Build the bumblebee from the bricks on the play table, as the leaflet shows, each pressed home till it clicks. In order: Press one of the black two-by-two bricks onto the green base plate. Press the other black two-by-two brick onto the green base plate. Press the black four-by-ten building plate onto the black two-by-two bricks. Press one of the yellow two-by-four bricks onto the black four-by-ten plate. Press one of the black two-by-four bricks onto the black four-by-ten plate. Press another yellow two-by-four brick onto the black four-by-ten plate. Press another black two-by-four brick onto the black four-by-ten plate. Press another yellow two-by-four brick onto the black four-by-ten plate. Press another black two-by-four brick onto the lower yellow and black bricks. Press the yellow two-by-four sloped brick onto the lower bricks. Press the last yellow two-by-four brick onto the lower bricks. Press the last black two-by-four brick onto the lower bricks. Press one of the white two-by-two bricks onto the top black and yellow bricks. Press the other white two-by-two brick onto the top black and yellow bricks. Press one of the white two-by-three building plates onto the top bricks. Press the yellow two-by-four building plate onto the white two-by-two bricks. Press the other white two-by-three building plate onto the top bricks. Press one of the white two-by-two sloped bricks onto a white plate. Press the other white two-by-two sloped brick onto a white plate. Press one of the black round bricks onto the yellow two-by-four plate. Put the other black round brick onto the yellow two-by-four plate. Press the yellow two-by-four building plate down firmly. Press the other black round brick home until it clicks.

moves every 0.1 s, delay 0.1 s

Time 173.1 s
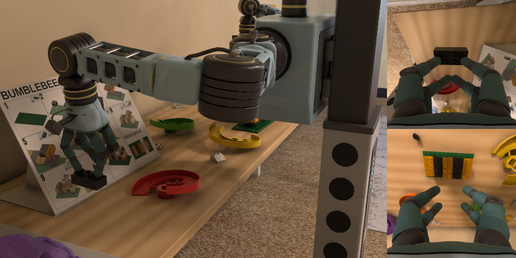C518 R545578659498600500457499410040t518472631i519528631m481527631r481473631e617550657 L454587469506599513413499549035t519524631i519473631m481494626r481507626e517541424

L533493519
L524495515500500499500
L515497509
L508498505
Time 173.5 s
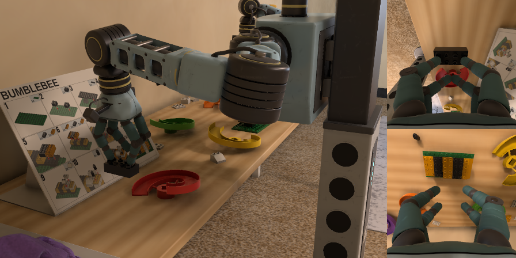C518 R545578659498600500457499410040t518472631i519528631m481527631r481473631e617550657 L467585476507599513412500548035t519524631i519473631m481494626r481507626e524541423

Lt500491497i500515495m500497501r500503501
Lt500494499i500510498m500492503r500508503
hold
hold
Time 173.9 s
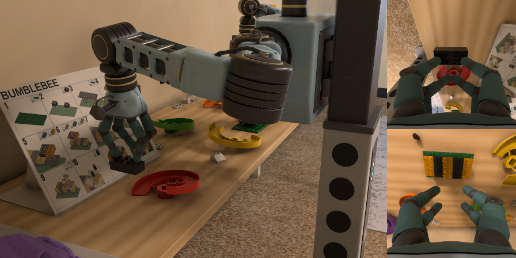C518 R545578659498600500457499410040t518472631i519528631m481527631r481473631e617550657 L469584477507599513412500548035t519524631i519473631m481491627r481509627e525540423

B497500500
B487500500
B472500500
B458500500
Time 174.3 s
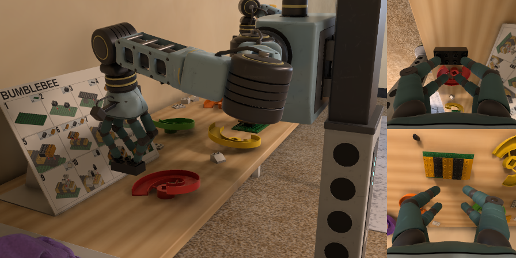C518 R545579659499600500457499410040t518472631i519528631m481527631r481473631e619550656 L470584477508599513412501548035t519524631i519473631m481486629r481514629e526540422

B448500500
B442500500
B439500500
B441501499
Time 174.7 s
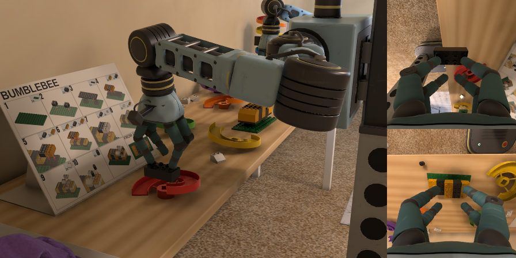C518 R566578649498600500457499410040t518472631i519528631m481527631r481473631e638550646 L490584467507599513412500548035t519524631i519473631m481486629r481515629e546541413

B446501499
B455500500
B467500500
B482500500
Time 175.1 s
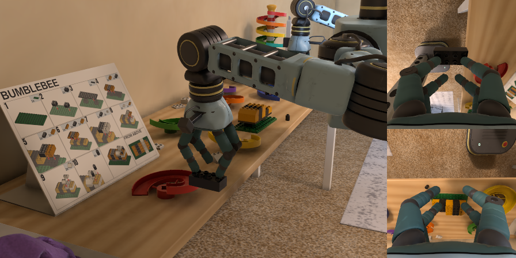C518 R587578639498600500457499410040t518472631i519528631m481527631r481473631e659550636 L511584457507599513413500548035t519524631i519473631m481486629r481515629e566540403

B495499500
B501495500
L498501501 B501490500
B500484500
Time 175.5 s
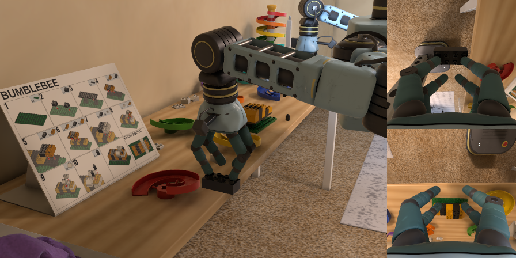C518 R591578637498600500457499410040t518472631i519528631m481527631r481473631e663550635 L515584455507599513413500548035t519524631i519473631m481486629r481515629e570540402

B500479500
B499473500
B499468500
B500463500
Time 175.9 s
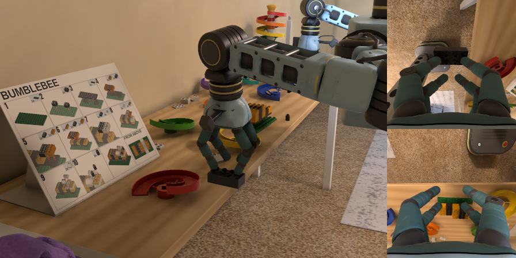C518 R594578646498600500457499410040t518472631i519528631m481527631r481473631e667550643 L519584463507599513413500549035t519524631i519473631m481486629r481515629e574540410

B500458500
B500453501
B500449501
B500445500
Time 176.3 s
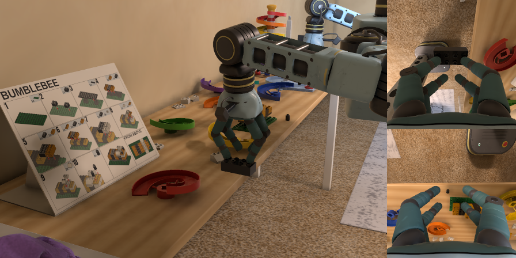C518 R602578662498600500457499410040t518472631i519528631m481527631r481473631e675550659 L526584479507599513412500548035t519524631i519473631m481486629r481515629e582540426

B500441500
B500438500
B500435500
B499432500
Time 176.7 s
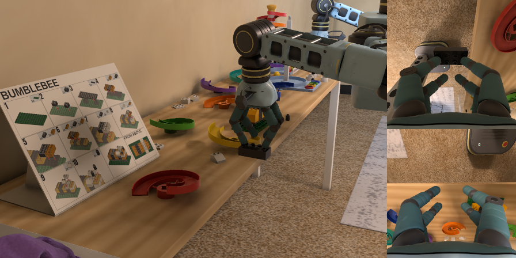C518 R611578681498600500457499410040t518472631i519528631m481527631r481473631e685550682 L535584499507599513412500548035t519524631i519473631m481486629r481515629e593540448

B499430500
B500428500
B500427500
B500426501
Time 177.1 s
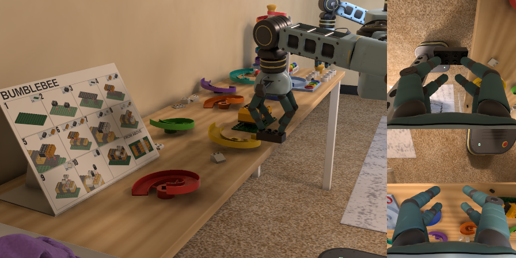C518 R626578711498600500457499410040t518472631i519528631m481527631r481473631e698550709 L550584529507599513412500548035t519524631i519473631m481486629r481515629e606540475

B500425501
B500425500
B499425500
B500426500
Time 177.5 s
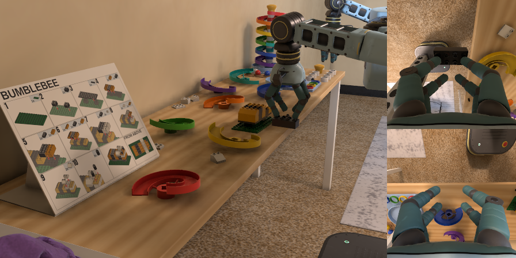C518 R639578740498600500457499410040t518472631i519528631m481527631r481473631e712550738 L564584558507599513412500548035t519524631i519473631m481486629r481515629e620540504

B500427500
B500428500
B500430501
B500433501
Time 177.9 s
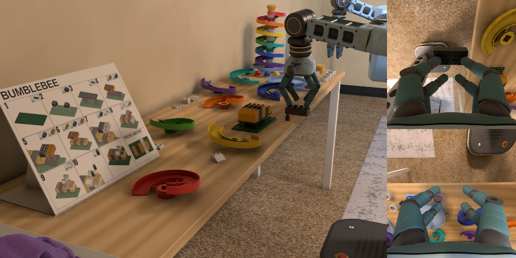C518 R651578766498600500457499410040t518472631i519528631m481527631r481473631e725550766 L576584583507599513412500548035t519524631i519473631m481486629r481515629e633540533

B499436500
B499439500
B500442500
B500446500
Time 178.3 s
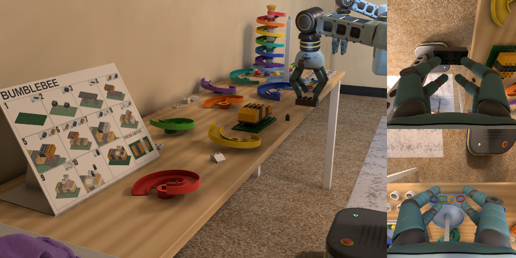C518 R665578794498600500457499410040t518472631i519528631m481527631r481473631e737550792 L590584612507599513412500548035t519524631i519473631m481486629r481515629e645540558

B500451500
B500455500
B500459500
B500464500
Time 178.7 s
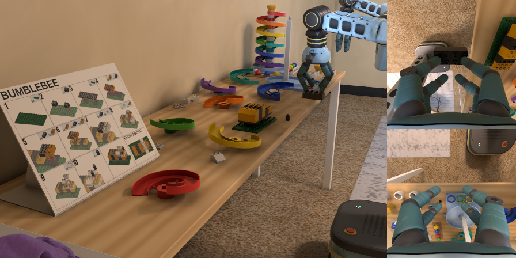C518 R674578814498600500457499410040t518472631i519528631m481527631r481473631e746550811 L599584631507599513412500548035t519524631i519473631m481486629r481515629e655540578

B500470500
B500475500
B500480500
B500485500
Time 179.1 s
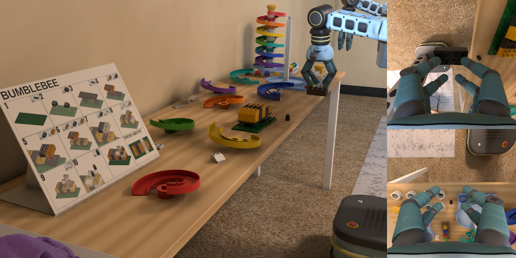C518 R679578825498600500457499410040t518472631i519528631m481527631r481473631e752550823 L604584643507599513412500548035t519524631i519473631m481486629r481515629e660540590

B500491500
B501497500
B508500500
B520501500
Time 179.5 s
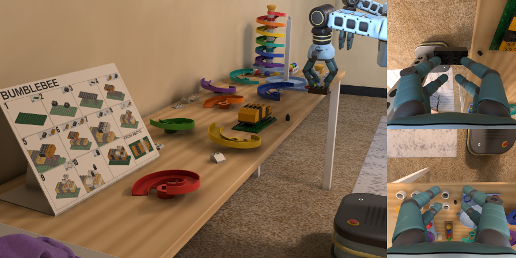C518 R682578831498600500457499410040t518472631i519528631m481527631r481473631e754550828 L607584648507599513412500548035t519524631i519473631m481486629r481515629e662540594

B534500501
B546500501
B555500500
B559500500
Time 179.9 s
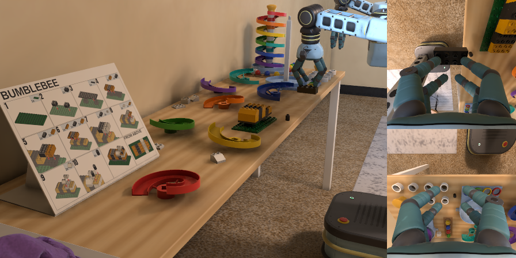C518 R673578834498600500458499409040t518472631i519528631m481527631r481473631e742550833 L598584651507599513412500548035t519524631i519473631m481486629r481515629e650540599

B559500500
B556500501
B550500500
B540500500
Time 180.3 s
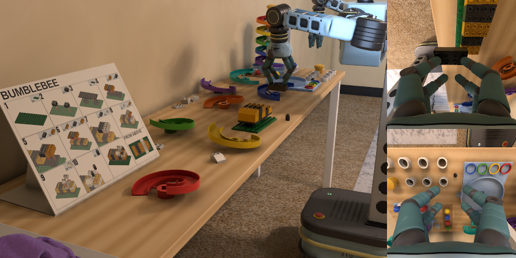C518 R646578846498600500458499409040t518472631i519528631m481527631r481473631e719550844 L572584663507599513412500548035t519524631i519473631m481486629r481515629e628540610

B528500500
B515500500
hold
hold
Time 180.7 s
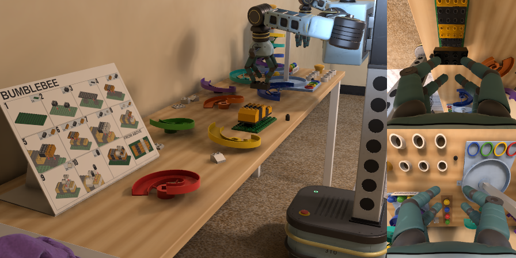C518 R634578852498600500458499409040t518472631i519528631m481527631r481473631e708550849 L560584669507599513412500548035t519524631i519473631m481486629r481515629e617540615

hold
hold
hold
hold
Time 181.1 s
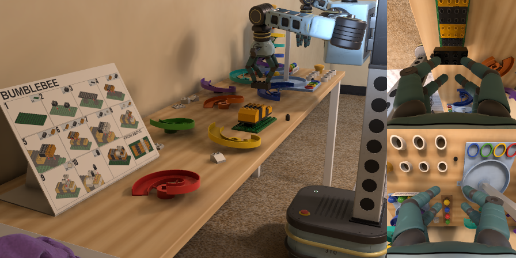C518 R635578851498600500458499409040t518472631i519528631m481527631r481473631e707550849 L560584669507599513412500548035t519524631i519473631m481486629r481515629e616540615

hold
L501501500
L501507501
L501515502
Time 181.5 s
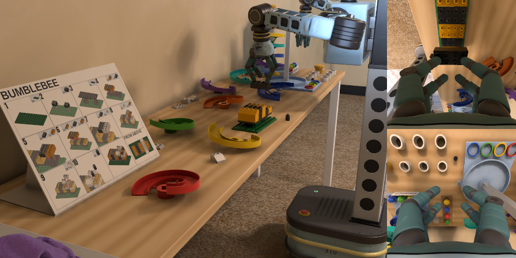C518 R635578852498600500458499409040t518472631i519528631m481527631r481473631e707550849 L560584669507599513412500548035t519524631i519473631m481486629r481515629e616540615

L501522501
L501525500500501500500
L501521500t500493498i500512497m500502499r500498499
L501516500t500491497i500514496m500504498r500496498
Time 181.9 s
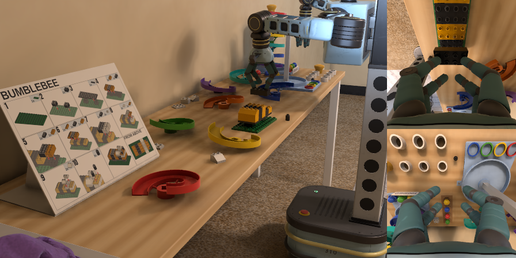C518 R635578852498600500458499409040t518472631i519528631m481527631r481473631e707550849 L560591669508599513412500548035t519524631i519473631m481486629r481515629e616540615

L500508500t500490497i500517495m500506498r500494498
Lt500494499i500510498m500498501r500502501
hold
hold
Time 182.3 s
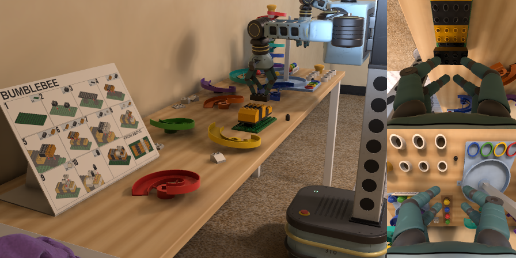C518 R635578852498600500458499409040t518472631i519528631m481527631r481473631e707550849 L560595669508599513413500549035t519524631i519473631m481490627r481511627e616539615

hold
L501500500
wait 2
L500503499
L500506499499499501500
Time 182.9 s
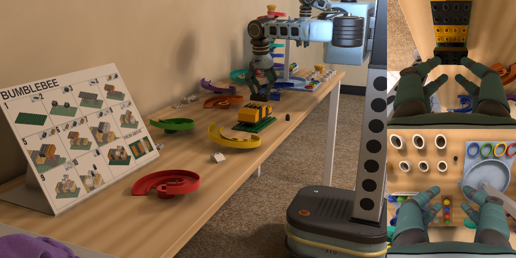C518 R635578852498600500458499409040t518472631i519528631m481527631r481473631e707550849 L560596669507599513413500549035t519524631i519473631m481486629r481515629e616539615

L500511499
L500513499
L499513498
L499510497
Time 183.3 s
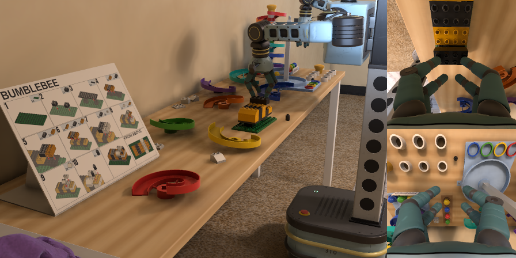C518 R635578852498600500458499409040t518472631i519528631m481527631r481473631e707550849 L560599669507599512412500548035t519524631i519473631m481486629r481515629e616539615

L499508497
L500506498
L500506499t500497499i500507499m500497501r500503501
L501506500t500501500i500503500m500491502r500508502e501503499
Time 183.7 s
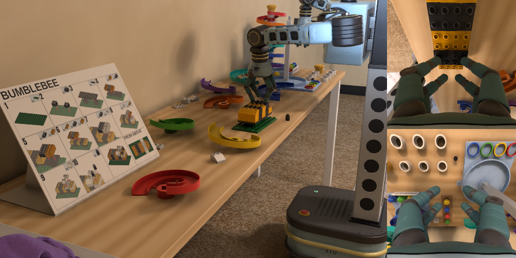C518 R635578852498600500458499409040t518472631i519528631m481527631r481473631e707550849 L560602668507599512412500548035t518524631i519473631m481486629r481515629e616539615

L501508500t500503500i500499500m500488502r500512502
L501509500t500503500i500499500
L500510500t500503501m500494501
L500512500t500503501
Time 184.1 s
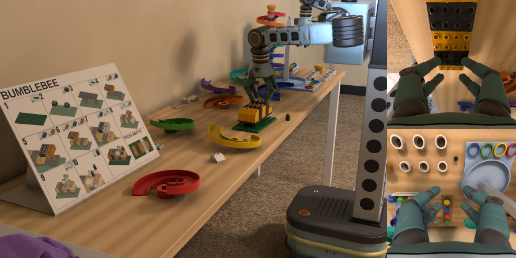C518 R635578852498600500458499409040t518472631i519528631m481527631r481473631e707550849 L560603668506599511412500548036t518525630i519474630m481476631r481525631e616539615

L500512500t500504501
L501513500m500499500
L500513500i500498502
Lt500505502
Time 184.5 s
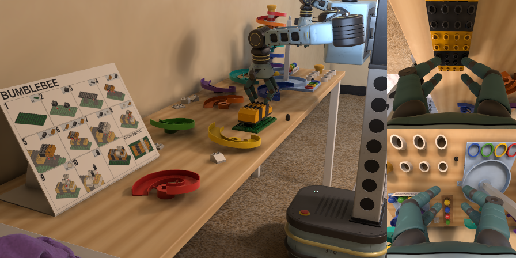C518 R636578852498600500458499409040t518472631i519528631m481527631r481473631e708550849 L560604668505599510412499548036t518525630i519474630m481473631r481527631e616539615

Li500497503
hold
Lt500506502
L499511500i500496503
L499500500t500506502
L498487500
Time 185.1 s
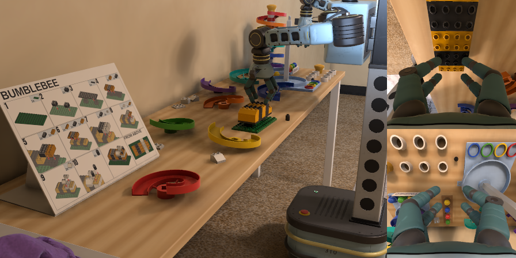C518 R636578852498600500458499409040t518472631i519528631m481527631r481473631e707550849 L560604668505599510412500548036t518526630i519474630m481473631r481527631e616539615

L497473501502498499500t500505502i500495503
L496462504502496499500t500495500i500506501m500506500r500494500
L488460514501490499500t500486499i500516499m500512500r500488500e479504503
L475464525501484499500t500485499i500516498m500512500r500488500
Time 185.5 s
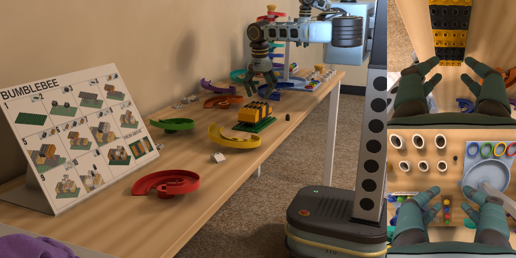C518 R635578851498600500458499409040t518472631i519528631m481527631r481473631e707550849 L559596669506599511411500546043t518531632i519471633m481474631r481526631e616539615

L461474537501475499500t500487499m500506500r500493500
L452485546502467500500t500493499m500506500r500495500
L448494551502461500500t500497499i500506498m500505499r500496499
L447499552502459500500t500494498i500511496m500512496r500490497
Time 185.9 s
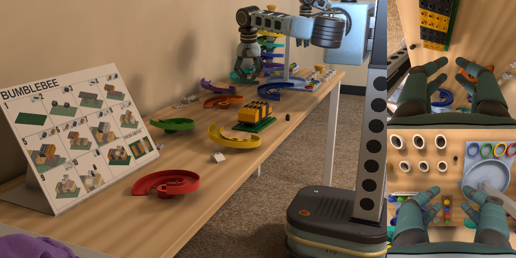C518 R635578851498600500458499409040t518472631i519528631m481527631r481473631e707550849 L549587678504599513403501526013t518515631i519486632m481484631r481515631e599540619

L447502552502458501500t500498500i500504499m500504499r500497499
L447504553502458502500t500501501i500497501m500498501r500501501
L448505553502458502500i500494502e452502544
L448507552502458502500e456501548
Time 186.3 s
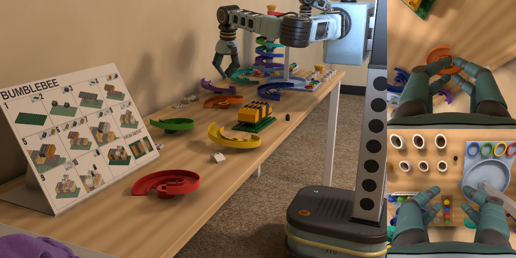C518 R635578852498600500458499409040t518472631i519528631m481527631r481473631e707550849 L529586696498599516403501476001t518511630i519493629m481492629r481509629e578541631

L447507552502458503500e459500553
L447509552502458503500e464501558
L447510552502459504500
L449512551501462503500
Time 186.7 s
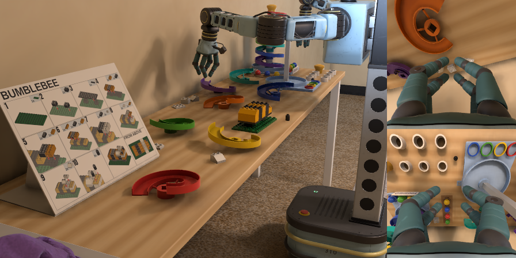C518 R635578852498600500458499409040t518472631i519528631m481527631r481473631e708550849 L507589717488598513432501427009t518513631i519488631m481487631r481512631e562541650

L454516546501469503500
L460520540501478503500
L471525528501486503500
L482528517
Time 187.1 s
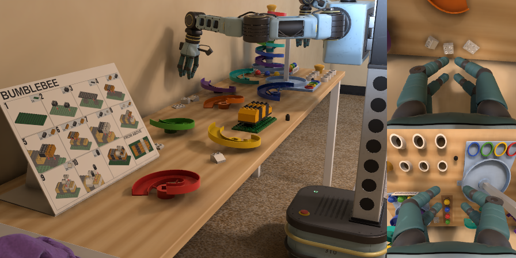C518 R635578852498600500458499409040t518472631i519528631m481527631r481473631e708550849 L490595733482598508465501406009t518513631i519488631m481487631r481512631e554543674

L492526507500497502500
L498521501
L500512499
hold
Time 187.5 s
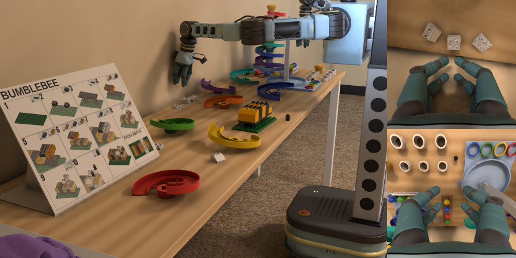C518 R635578852498600500458499409040t518472631i519528631m481527631r481473631e708550849 L485603738481598507471501404009t518513631i519488631m481487631r481512631e554546683

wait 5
L501500499
hold
L501500498
hold
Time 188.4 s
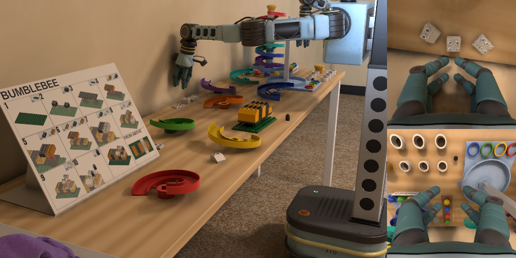C518 R635578852498600500458499409040t518472631i519528631m481527631r481473631e708550849 L485605738480598507471501404009t518513631i519488631m481487631r481512631e554547683

hold
hold
L502506498
L503513496499501499500
L504519495499501498500
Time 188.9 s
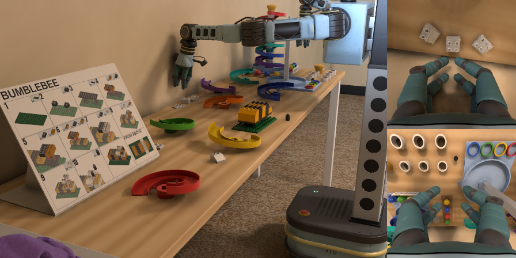C518 R635578852498600500458499409040t518472631i519528631m481527631r481473631e708550849 L485606737480598507471501404009t518513631i519488631m481487631r481512631e554547683

L504521495499501498500
L503519497
L502515498
L502510499
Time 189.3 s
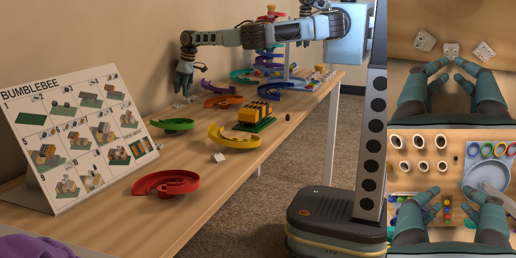C518 R635578852498600500458499409040t518472631i519528631m481527631r481473631e708550849 L486613736482598506470500405009t518513631i519488631m481487631r481512631e554550683

L501506499
L501503499
hold
hold
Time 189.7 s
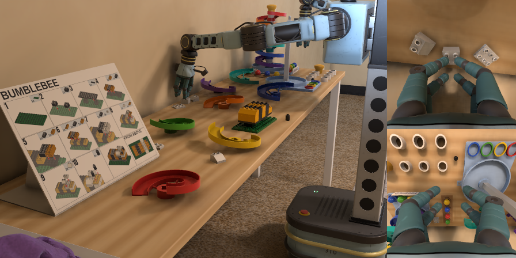C518 R635578852498600500458499409040t518472631i519528631m481527631r481473631e708550849 L487616736482598506470500405009t518513631i519488631m481487631r481512631e554551683

Lt500495500i500504500m500505500r500495500
hold
Lt500494500i500504500m500505500r500495500
Li500501500m500505500r500495500
Lt500495498i500506498m500505498r500496498
